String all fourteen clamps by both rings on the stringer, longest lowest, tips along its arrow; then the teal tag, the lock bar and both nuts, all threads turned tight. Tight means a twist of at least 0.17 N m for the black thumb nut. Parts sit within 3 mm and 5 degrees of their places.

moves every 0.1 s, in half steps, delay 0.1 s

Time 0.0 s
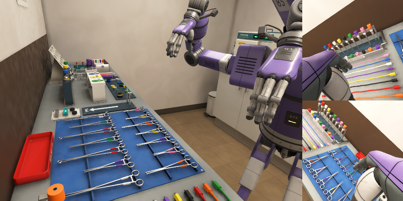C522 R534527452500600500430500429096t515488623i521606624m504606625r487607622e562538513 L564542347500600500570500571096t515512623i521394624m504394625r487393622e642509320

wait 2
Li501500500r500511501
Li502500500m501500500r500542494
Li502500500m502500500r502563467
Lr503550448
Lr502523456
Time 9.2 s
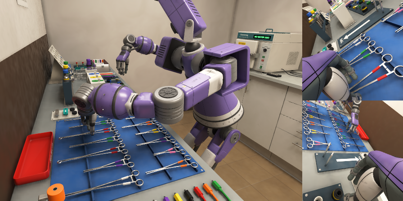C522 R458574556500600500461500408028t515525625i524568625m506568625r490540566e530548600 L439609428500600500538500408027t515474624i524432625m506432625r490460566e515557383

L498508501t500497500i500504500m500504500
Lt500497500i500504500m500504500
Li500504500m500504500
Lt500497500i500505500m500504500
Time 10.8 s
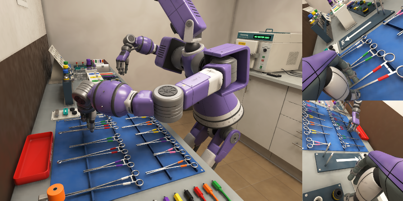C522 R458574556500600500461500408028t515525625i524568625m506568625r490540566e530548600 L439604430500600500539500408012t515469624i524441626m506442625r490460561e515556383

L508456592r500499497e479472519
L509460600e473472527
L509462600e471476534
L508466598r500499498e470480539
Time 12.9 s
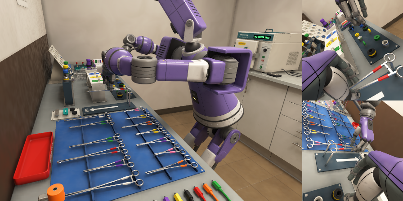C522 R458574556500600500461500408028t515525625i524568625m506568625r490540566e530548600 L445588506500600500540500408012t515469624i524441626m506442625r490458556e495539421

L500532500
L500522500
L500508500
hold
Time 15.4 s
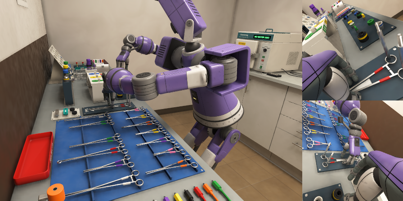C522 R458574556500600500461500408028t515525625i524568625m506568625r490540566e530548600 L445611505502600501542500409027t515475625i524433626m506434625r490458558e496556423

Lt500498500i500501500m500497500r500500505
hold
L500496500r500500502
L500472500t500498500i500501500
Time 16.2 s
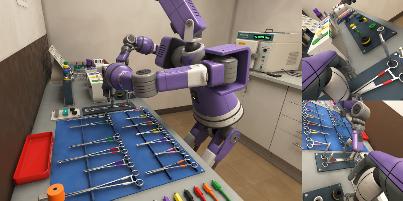C522 R458574556500600500461500408028t515525625i524568625m506568625r490540566e530548600 L445603503502600501542500409032t515477624i524430625m506429625r490460566e496552420

L509494396500502500500e527494412
L508500393e532502416
L506500393e536506421
L508500393e540504427
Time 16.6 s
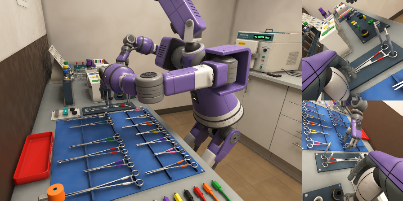C522 R458574556500600500461500408028t515525625i524568625m506568625r490540566e530548600 L447601482501600501541500409031t515477624i524430625m506430625r490460566e501551402

L510504392e543504430
L509500394498502501500
L509500394
L506500393
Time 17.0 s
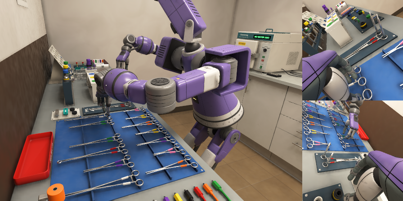C522 R458574556500600500461500408028t515525625i524568625m506568625r490540566e530548600 L449601459501600501541500409031t515476624i524430625m506430625r490460566e510552387

L507502395
L508500393500502500500e545498456
L509500394e544494461
L507500391
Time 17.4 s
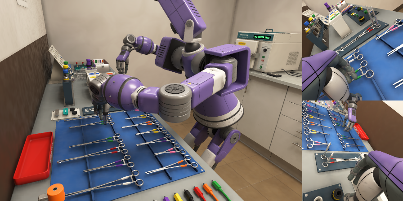C522 R458574556500600500461500408028t515525625i524568625m506568625r490540566e530548600 L450601437501600501540500408031t515476624i524430625m506430625r490460566e520553376

L509502394
L509500394498500501500
L508502393
L507508397e522498485
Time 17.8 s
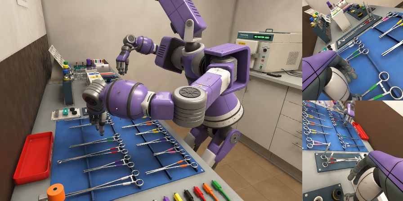C522 R458574556500600500461500408028t515525625i524568625m506568625r490540566e530548600 L452601414500600500539500408031t515476624i524430625m506430625r490460566e529553370

L507516401e515500489
L504526425500502500500e509506495
L502532453
L502522479
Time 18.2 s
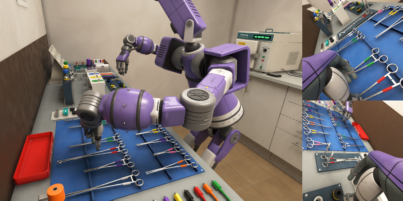C522 R458574556500600500461500408028t515525625i524568625m506568625r490540566e530548600 L453604395500600501539501408031t515476624i524430625m506430625r490460566e532553367

hold
hold
hold
L498516501t500496500i500504500m500505500
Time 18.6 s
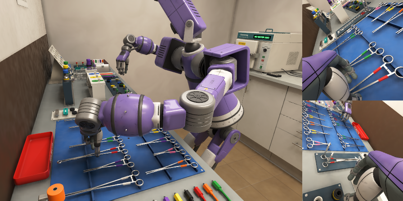C522 R458574556500600500461500408028t515525625i524568625m506568625r490540566e530549600 L454607392500600500538500408031t515476624i524430625m506430625r490460566e532555367

L498530501498498501500
L499526503t500496500i500504500m500505500
Lt500497500i500504500m500505500
Lt500497500i500504500m500505500
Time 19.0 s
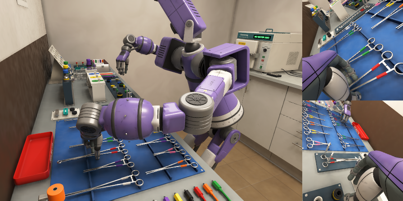C522 R458574556500600500461500408028t515525625i524568625m506568625r490540566e530549600 L453611392500600500539500408022t515472624i524434625m506436625r490460566e532556368

Lt499497500i500504500m500505500
Lt499497500i500504500m500505500
Lt500496500i500504500m500505500
Lt500501500i500505500m500500499
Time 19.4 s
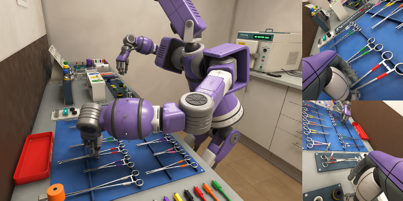C522 R458574556500600500461500408028t515525625i524568625m506568625r490540566e530549600 L453611392500600500539500408014t515470624i524439625m506441626r490460566e532556368

Lt500499500i500501500m500501499
Lt500494499i499501500m500503499
Lt501489497i499502498m500505498r500500497
Lt501488497i499504498m500505498
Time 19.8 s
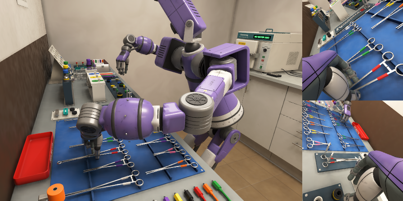C522 R458574556500600500461500408028t515525625i524568625m506568625r490540566e530549600 L453611392500600500539500408013t515469625i524440626m506442625r490460566e532556368

Li499505498m499506498r500500497
L500496500r500500497
L499472504
L499448515r500500497
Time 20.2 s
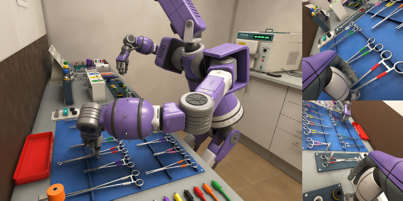C522 R458574556500600500461500408028t515525625i524568625m506568625r490540566e530549600 L453611392500600500539500408012t515468624i523440625m506443625r490460561e532556368

L497442545
L495454577r500499497e489478504
L492466599500502500500e480482510
L491474606e473486515
